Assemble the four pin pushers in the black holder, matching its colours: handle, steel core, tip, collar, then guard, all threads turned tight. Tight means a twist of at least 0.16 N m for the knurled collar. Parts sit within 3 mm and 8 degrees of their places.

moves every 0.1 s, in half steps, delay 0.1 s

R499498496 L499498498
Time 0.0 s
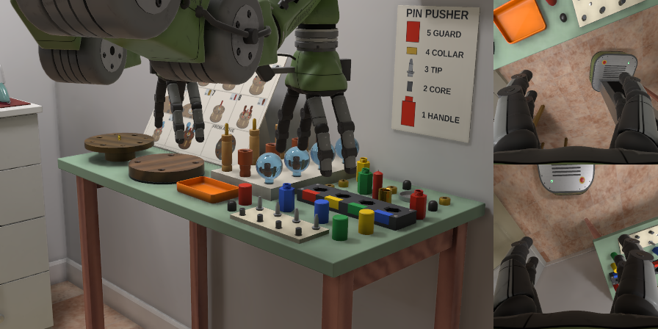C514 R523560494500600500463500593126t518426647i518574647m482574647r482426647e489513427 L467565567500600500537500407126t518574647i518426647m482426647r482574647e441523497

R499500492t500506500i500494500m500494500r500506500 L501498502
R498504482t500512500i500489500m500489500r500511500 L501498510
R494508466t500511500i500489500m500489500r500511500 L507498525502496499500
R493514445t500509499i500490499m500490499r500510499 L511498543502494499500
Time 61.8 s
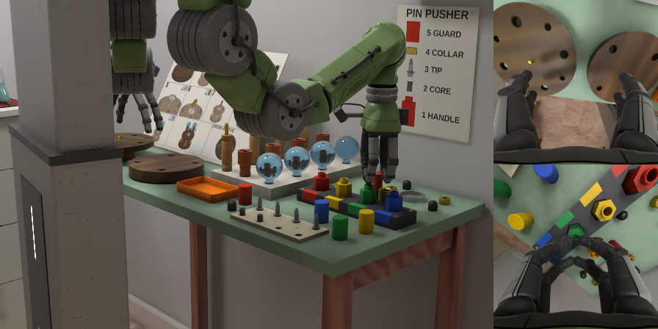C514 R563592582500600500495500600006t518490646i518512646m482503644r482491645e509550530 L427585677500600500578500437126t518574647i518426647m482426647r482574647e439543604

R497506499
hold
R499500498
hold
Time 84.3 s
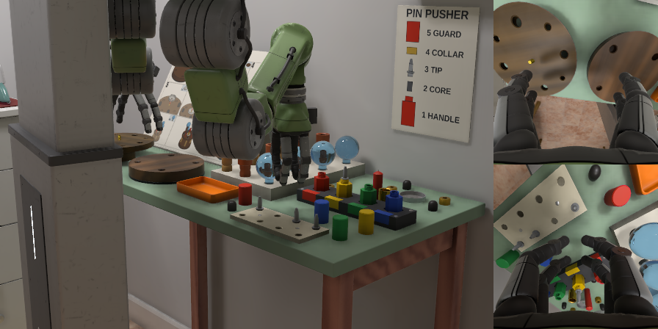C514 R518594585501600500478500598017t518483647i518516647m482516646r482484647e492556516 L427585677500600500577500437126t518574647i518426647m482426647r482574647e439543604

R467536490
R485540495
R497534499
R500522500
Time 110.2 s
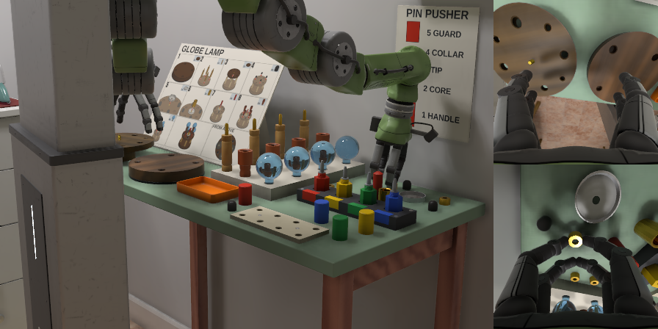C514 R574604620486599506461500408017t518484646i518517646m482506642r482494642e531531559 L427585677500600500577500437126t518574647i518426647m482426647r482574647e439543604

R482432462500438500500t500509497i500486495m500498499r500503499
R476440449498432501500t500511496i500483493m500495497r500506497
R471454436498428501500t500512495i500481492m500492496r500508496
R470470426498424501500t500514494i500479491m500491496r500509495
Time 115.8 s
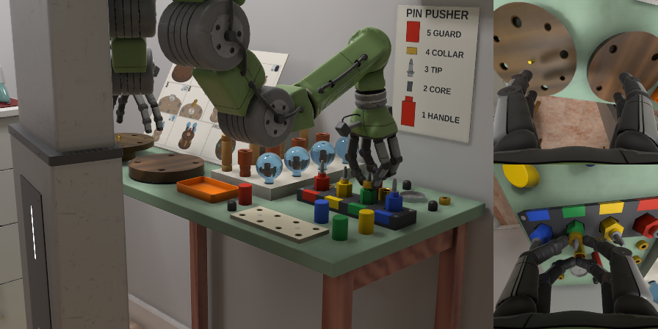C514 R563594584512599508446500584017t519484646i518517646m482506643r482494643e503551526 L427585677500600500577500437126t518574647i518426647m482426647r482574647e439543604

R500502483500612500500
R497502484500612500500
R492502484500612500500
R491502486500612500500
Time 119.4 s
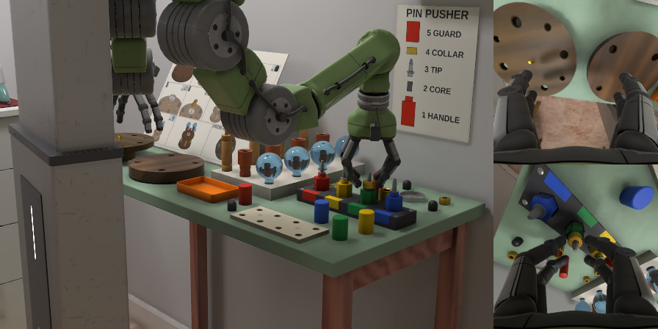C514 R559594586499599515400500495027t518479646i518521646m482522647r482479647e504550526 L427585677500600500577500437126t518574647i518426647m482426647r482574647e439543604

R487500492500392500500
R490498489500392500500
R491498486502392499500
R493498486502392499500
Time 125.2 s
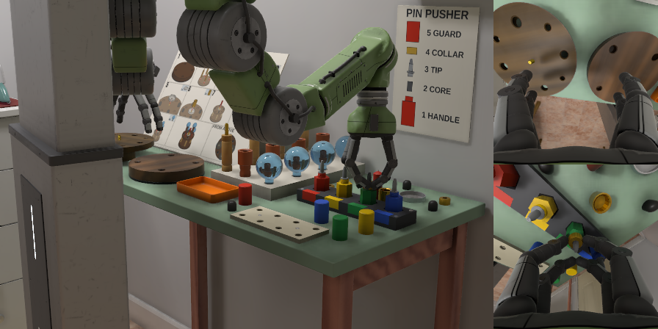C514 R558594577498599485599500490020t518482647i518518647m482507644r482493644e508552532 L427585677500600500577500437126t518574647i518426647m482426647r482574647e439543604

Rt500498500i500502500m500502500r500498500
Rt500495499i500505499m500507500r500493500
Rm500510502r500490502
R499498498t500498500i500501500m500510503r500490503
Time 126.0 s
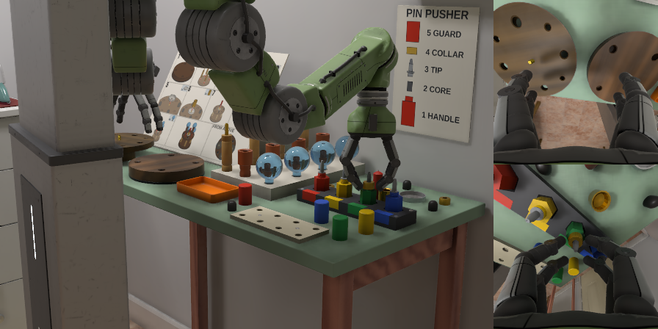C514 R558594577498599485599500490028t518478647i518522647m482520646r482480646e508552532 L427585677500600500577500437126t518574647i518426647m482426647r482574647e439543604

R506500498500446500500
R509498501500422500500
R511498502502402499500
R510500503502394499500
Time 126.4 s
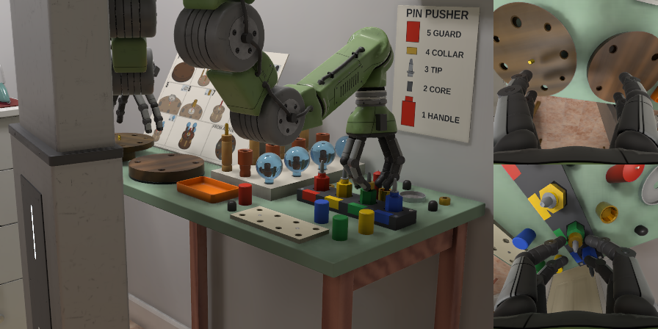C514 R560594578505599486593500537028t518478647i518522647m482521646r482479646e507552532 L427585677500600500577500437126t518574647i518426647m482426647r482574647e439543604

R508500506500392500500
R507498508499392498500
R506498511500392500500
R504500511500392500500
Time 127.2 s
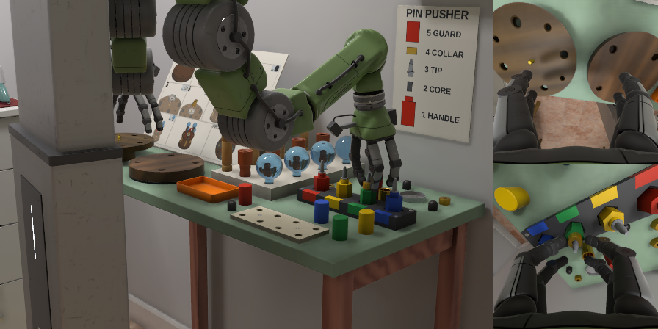C514 R562594584512599508448500585028t518478647i518522647m482521646r482479646e503553526 L427585677500600500577500437126t518574647i518426647m482426647r482574647e439543604

R490498508500390500500
R487498505501390497500
R486500503502392499500
R485500499500392500500
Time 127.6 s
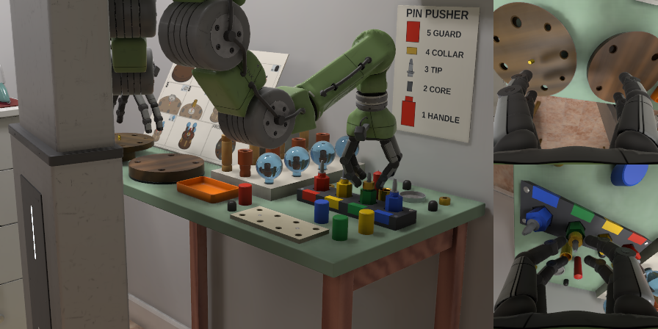C514 R560594585504599515404500529028t518478647i518522647m482521646r482479646e503552525 L427585677500600500577500437126t518574647i518426647m482426647r482574647e439543604

R484498497500390500500
R485498495500390500500
R487500492500392500500
R488500489500392500500
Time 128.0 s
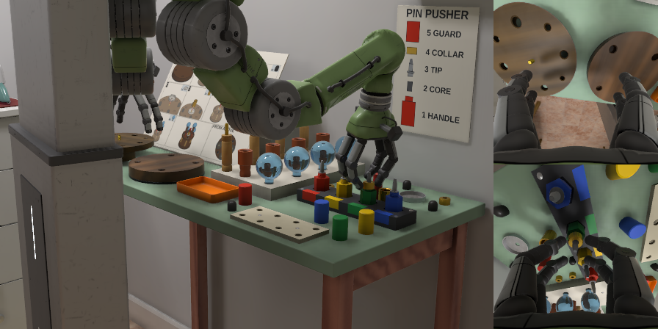C514 R557594585492599513414500449028t518478647i518522647m482521646r482479646e505548526 L427585677500600500577500437126t518574647i518426647m482426647r482574647e439543604

R491498486502390499500
R493498486502390499500
R495498485499392498500
R497498484499392498500
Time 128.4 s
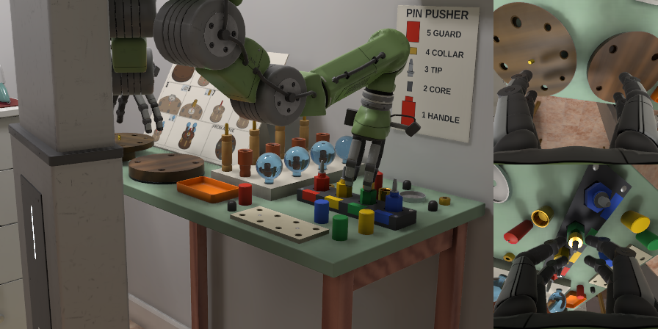C514 R555594582485599503479500402028t518478647i518522647m482521646r482479646e507543528 L427585677500600500577500437126t518574647i518426647m482426647r482574647e439543604

R501500485500390500500
R505500485500390500500
R506498487500394500500
R507498489500412500500
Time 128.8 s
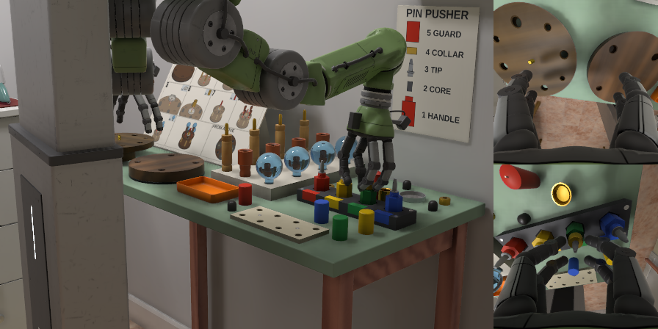C514 R556594579488599491558500418028t518478647i518522647m482521646r482479646e508537530 L427585677500600500577500437126t518574647i518426647m482426647r482574647e439543604

R506498492500434500500t500503500i500497500m500498500r500502500
R502500495500460500500t500508500i500495500m500492500r500507500
R501500497502484499500t500505500i500495500m500490501r500509501
R499500498502496499500t500505500i500495500m500496500r500504500
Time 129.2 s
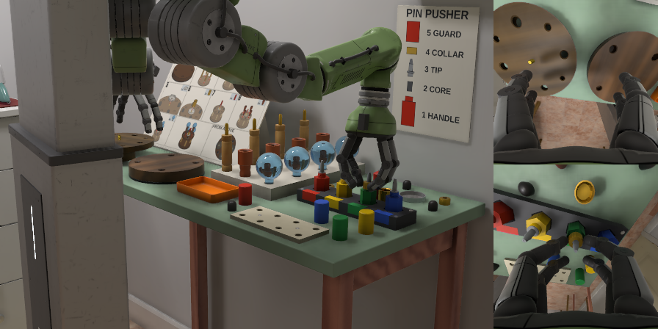C514 R557594578492599487586500450021t518483647i518519647m482517646r482483646e508534531 L427585677500600500578500437126t518574647i518426647m482426647r482574647e439543604

Rt500499500i500499500m500496500r500504500
Rt500507498i500490497m500493497r500507497
Rt500513494i500482492m500485493r500515493
R499498498500502500500t500518492i500476489m500480490r500519490
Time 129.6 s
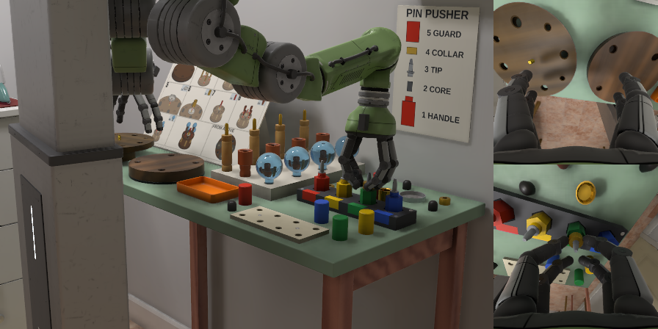C514 R557594578493599487587500450018t518484647i518518647m482510645r482490645e507534531 L427585677500600500577500437126t518574647i518426647m482426647r482574647e439543604

R497498499500514500500m500485492
R496498499500528500500t500517493i500476489
R496498501500542500500r500513494
R494498502500552500500
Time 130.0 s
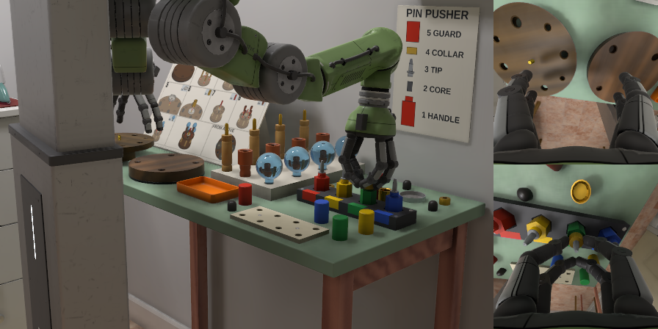C514 R556594578491599488578500438017t518485646i518517647m482505643r482494643e508535531 L427585677500600500577500437126t518574647i518426647m482426647r482574647e439543604

R494500502500556500500
R495500504500558500500
R496498506500558500500
R495498504500558500500
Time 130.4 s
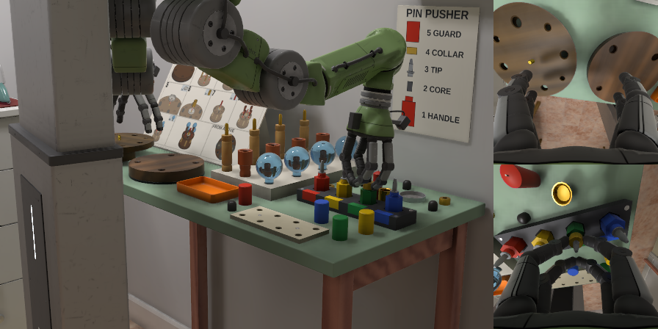C514 R555594580487599493545500411017t518485646i518517647m482505643r482494643e508537530 L427585677500600500577500437126t518574647i518426647m482426647r482574647e439543604

R497498503500558500500
R498500505500558500500
R498500505500558500500
R499498504502558499500
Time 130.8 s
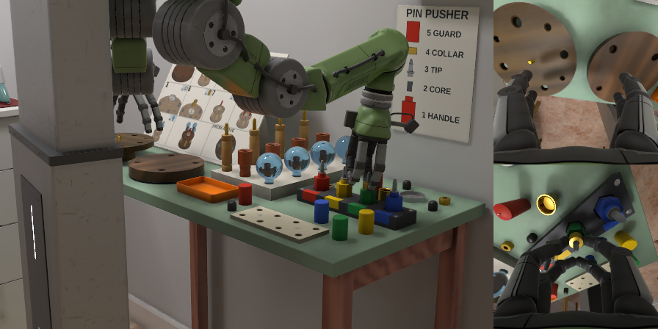C514 R555594581485599499503500400017t518485646i518517647m482505643r482494643e508540530 L427585677500600500577500437126t518574647i518426647m482426647r482574647e439543604

R502498506502558499500
R502498506500558500500
R501498504500558500500
R501500504500558500500
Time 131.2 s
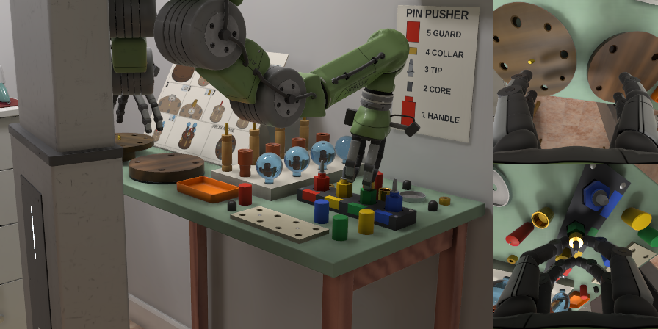C514 R555594583486599506460500409017t518485646i518517647m482505643r482494643e507544528 L427585677500600500577500437126t518574647i518426647m482426647r482574647e439543604

R503500503500558500500
R503498503500558500500
R503498503500558500500
R505500502500558500500
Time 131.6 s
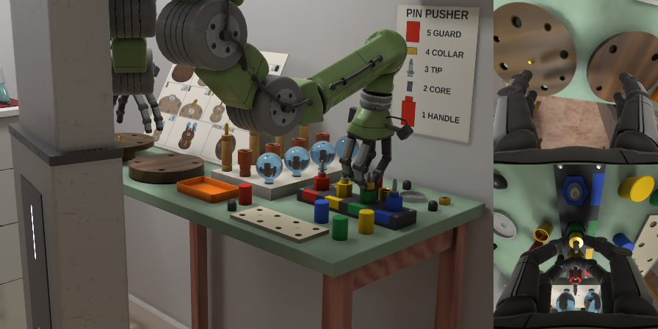C514 R556594584490599512424500435017t518485646i518517647m482505643r482494643e506547527 L427585677500600500577500437126t518574647i518426647m482426647r482574647e439543604

R505500502500558500500
R505498502500558500500
R506498500500558500500
R506500500500558500500
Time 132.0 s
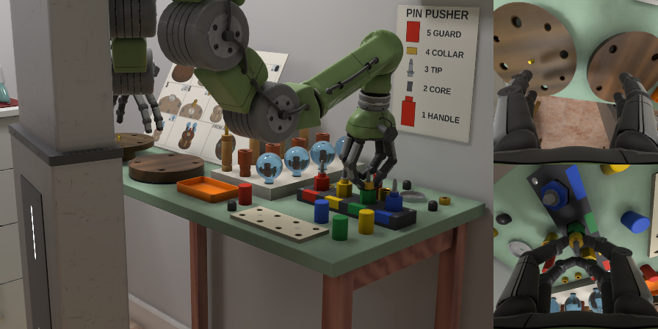C514 R558594585496599514404500473017t518485646i518517647m482505643r482494643e505550526 L427585677500600500577500437126t518574647i518426647m482426647r482574647e439543604

R506498498500558500500
R506498498500558500500
R506500498500558500500
R507500495500558500500
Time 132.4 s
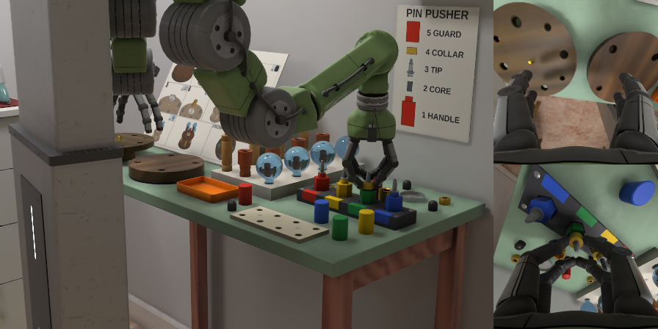C514 R560595585503599515402500517017t518485646i518517647m482505643r482494643e503551525 L427585677500600500577500437126t518574647i518426647m482426647r482574647e439543604

R505498496501558502500
R505498496500556500500
R502498495500542500500
R501498496502526499500
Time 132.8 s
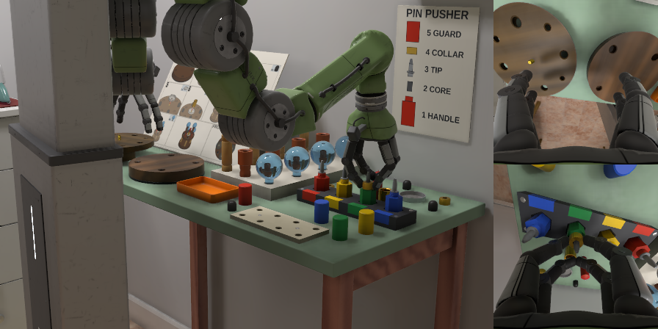C514 R561595585508599512417500556017t518485646i518517647m482505643r482494643e503553525 L427585677500600500577500437126t518574647i518426647m482426647r482574647e439543604

R501498497502520499500
R501498497500518500500
R501498497500518500500
R501500496500520500500
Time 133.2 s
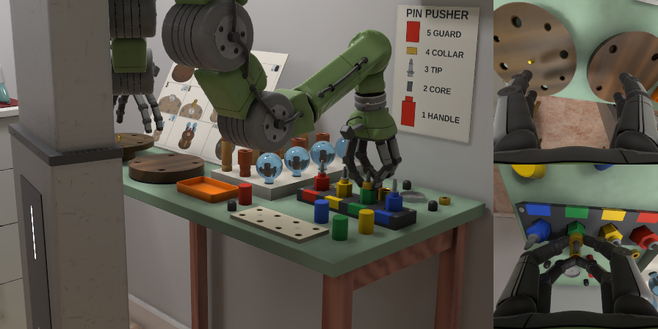C514 R562594584510599511427500568017t518485646i518517647m482505643r482494643e503553525 L427585677500600500577500437126t518574647i518426647m482426647r482574647e439543604

R501500496500520500500
R499498496500518500500
R499498496500518500500
R501498496500520500500
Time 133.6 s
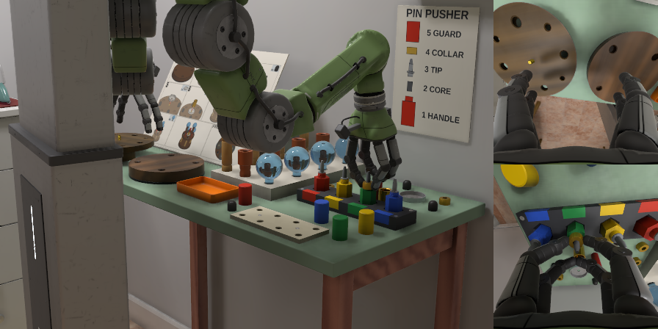C514 R562595584512599509438500578017t518485646i518517647m482505643r482494643e502553525 L427585677500600500577500437126t518574647i518426647m482426647r482574647e439543604

R501498496500520500500
R501500496500522500500
R501500496500536500500
R502498493501548502500
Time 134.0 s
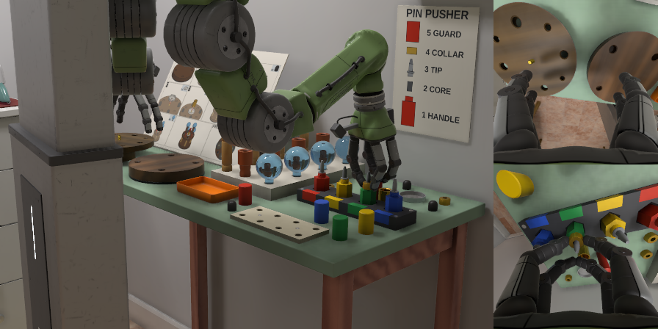C514 R563595583513599507452500588017t518485646i518517646m482505643r482494643e502554526 L427585677500600500577500437126t518574647i518426647m482426647r482574647e439543604

R502498493500540500500
R501498496500526500500
R499498496502520499500
R499498496502520499500
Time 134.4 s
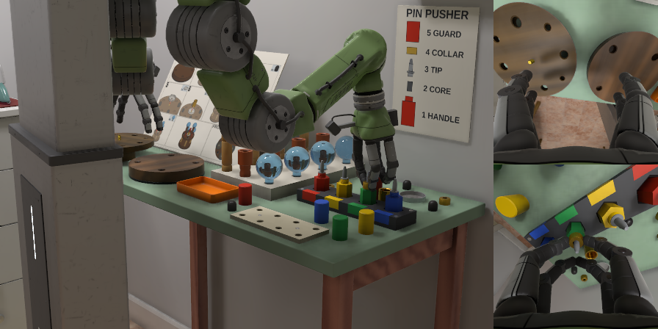C514 R563595582514599503478500597017t518485646i518517646m482505643r482494643e503554526 L427585677500600500577500437126t518574647i518426647m482426647r482574647e439543604

R499498496500518500500
R499498496500518500500
R499500496500520500500
R499498496500520500500
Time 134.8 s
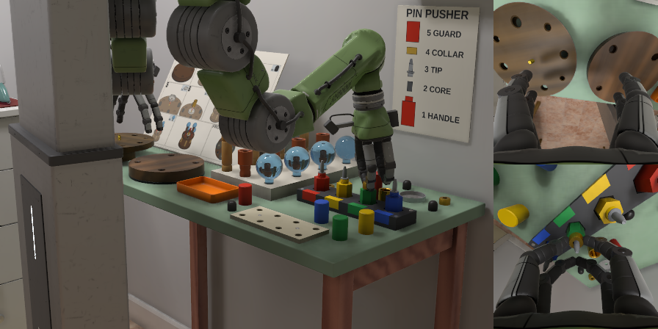C514 R563595582515599501492500600017t518485646i518517646m482505643r482494643e503554527 L427585677500600500577500437126t518574647i518426647m482426647r482574647e439543604

R501498496500518500500
R501498496500518500500
R499498496500520500500
R498500494500522500500
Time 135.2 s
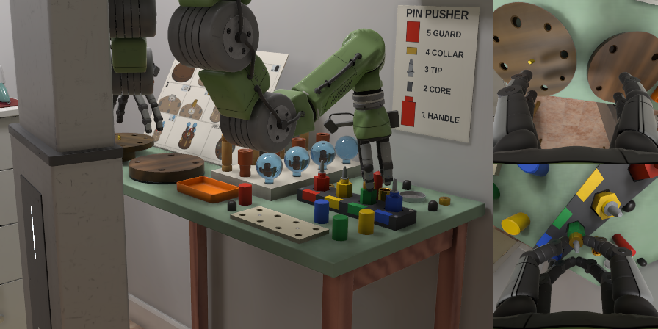C514 R563595581515599499507500600017t518485646i518517646m482505643r482494643e503554527 L427585677500600500577500437126t518574647i518426647m482426647r482574647e439543604

R497500492502536499500
R497500492502548499500
R498498494500540500500
R499498496500528500500
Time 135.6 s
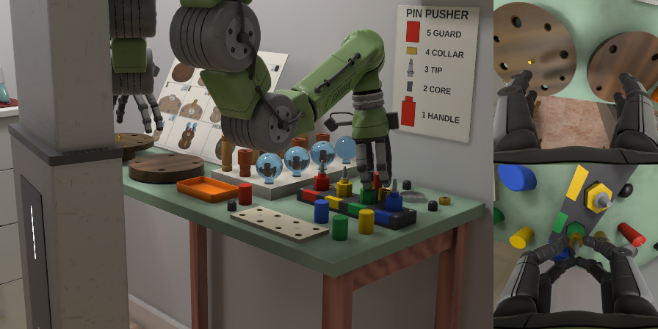C514 R563595580514599495534500594017t518485646i518517646m482505643r482494643e504554528 L427585677500600500577500437126t518574647i518426647m482426647r482574647e439543604

R499498496500520500500
R498498494500518500500
R499498496500520500500
R499498496500520500500i499476490
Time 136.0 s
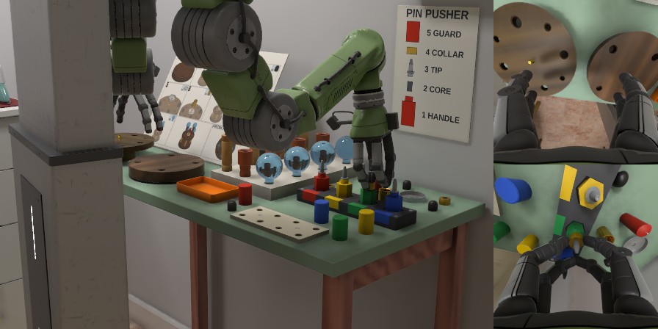C514 R563595579513599493549500587017t518485646i518517646m482505643r482494643e505554529 L427585677500600500577500437126t518574647i518426647m482426647r482574647e439543604

R497500497500518500500
R497500497502518499500
R497498497502520499500i499476489
R498498494500520500500i499476489
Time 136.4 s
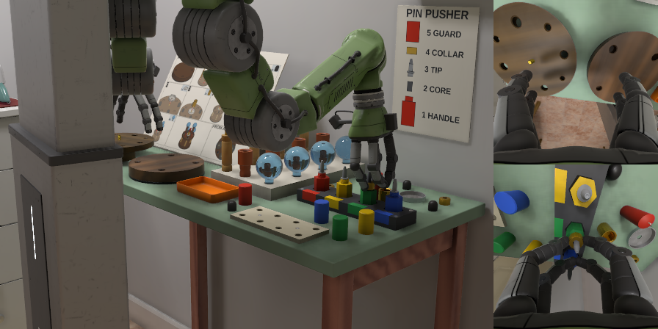C514 R562595579512599491561500579017t518485646i518517647m482505643r482494643e505554529 L427585677500600500577500437126t518574647i518426647m482426647r482574647e439543604

R499498496500520500500i499476489
R497498497500522500500i499476489
R496498495500534500500i499476489
R494500494500550500500i499476489
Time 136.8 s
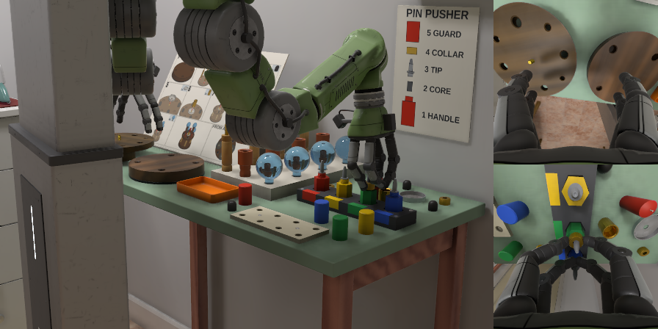C514 R562595578510599489574500568017t518485646i518517647m482505643r482494643e506554530 L427585677500600500577500437126t518574647i518426647m482426647r482574647e439543604

R494500494500558500500i499476489
R494498494502556499500i499476490
R494498496502542499500i499476490
R497500497500526500500i499476490
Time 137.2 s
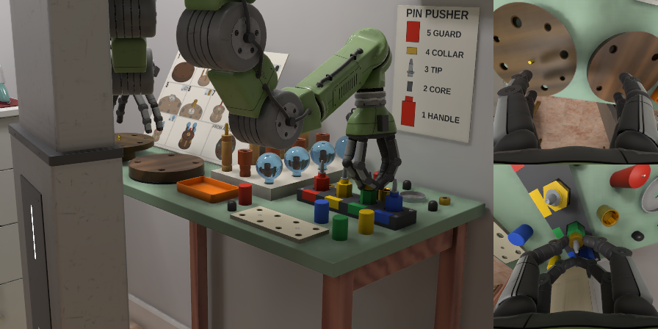C514 R560595578505599486595500533017t518485647i518517647m482505643r482494643e507553531 L427585677500600500577500437126t518574647i518426647m482426647r482574647e439543604

R497500497500520500500i499476489
R497498497500518500500i499476489
R497498497500518500500i498476489
R497498497500522500500i498476489
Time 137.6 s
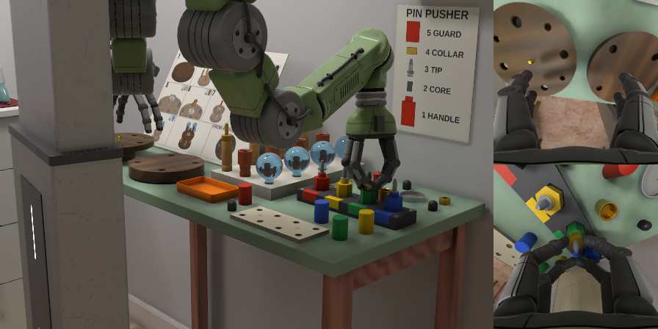C514 R560595577503599485598500517017t518485647i518517647m482505643r482494643e507553532 L427585677500600500577500437126t518574647i518426647m482426647r482574647e439543604

R495498498500536500500i498476489
R493498498500546500500i498476489
R495500498500532500500i498476489
Ri498476489
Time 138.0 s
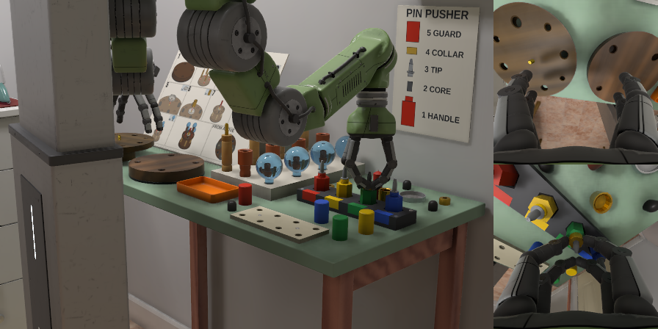C514 R558595577499599485600500490017t518485647i518517647m482505643r482494643e508552532 L427585677500600500577500437126t518574647i518426647m482426647r482574647e439543604

R499498498i498476489
Ri498476489
Ri498476489
Rt501513495i499482493m500490496r500510496
Rt500505498i500494498m500496498r500504498
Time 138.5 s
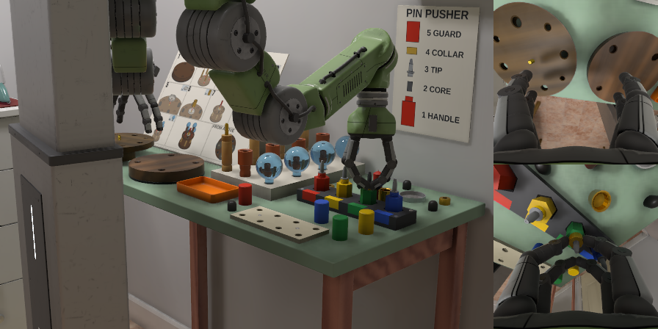C514 R558595577498599485599500489017t518485647i518517647m482505643r482494643e508552532 L427585677500600500577500437126t518574647i518426647m482426647r482574647e439543604

Rt500499500i500501500m500501500r500499500
Rt500499500i500501500
Rt500498500i500501500m500502500r500498500
Rt500498500i500502500m500502500r500498500
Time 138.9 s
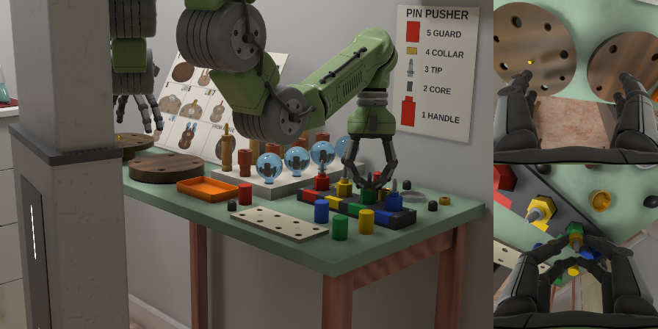C514 R558595577498599485599500489021t518483647i518519647m482507644r482493643e508552532 L427585677500600500577500437126t518574647i518426647m482426647r482574647e439543604

Rt500495500i500504500m500507501r500493501
Rm500510502r500490502
Rt500498499i500501499m500510502r500490502
Rm500507502r500493502
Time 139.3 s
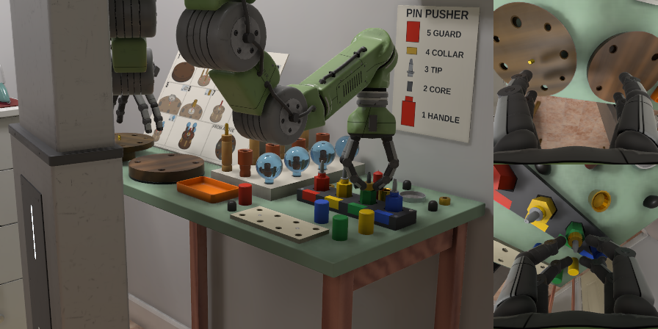C514 R558595577498599485599500489029t518478647i518523647m482515645r482485645e508552532 L427585677500600500577500437126t518574647i518426647m482426647r482574647e439543604

Rt500501500i500499500m500505501r500496501
Rm500503501
Rr500498500
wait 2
R499500498502498499500r500500501
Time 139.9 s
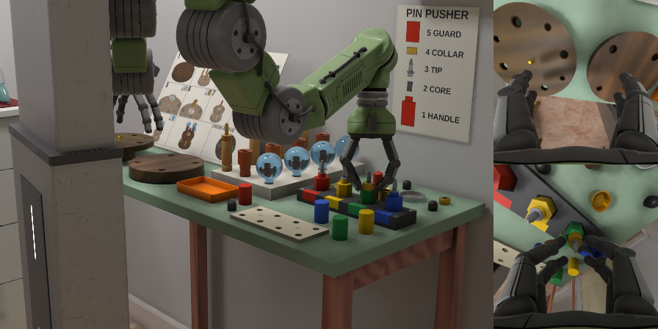C514 R558595577498599485599500489027t518479647i518522647m482521647r482479646e508552532 L427585677500600500577500437126t518574647i518426647m482426647r482574647e439543604

R499500498502492499500
R503498497500470500500
R506498498500446500500
R509500501500422500500
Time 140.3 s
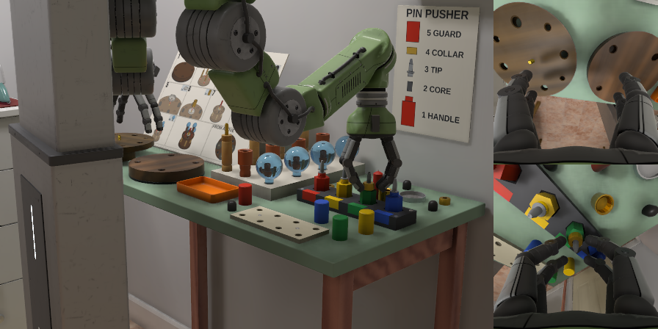C514 R559595577501599485600500505027t518479647i518522647m482521647r482479647e508552532 L427585677500600500577500437126t518574647i518426647m482426647r482574647e439543604

R511500502500402500500
R512498504500394500500
R510498505500392500500
R507498508502392499500
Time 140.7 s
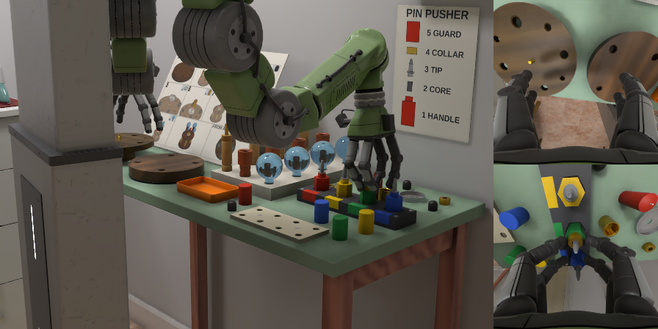C514 R562595578510599489570500571027t518479647i518522647m482521647r482479647e506553530 L427585677500600500577500437126t518574647i518426647m482426647r482574647e439543604

R506500511502392499500
R504500511500392500500
R500498511500392500500
R496498512500392500500
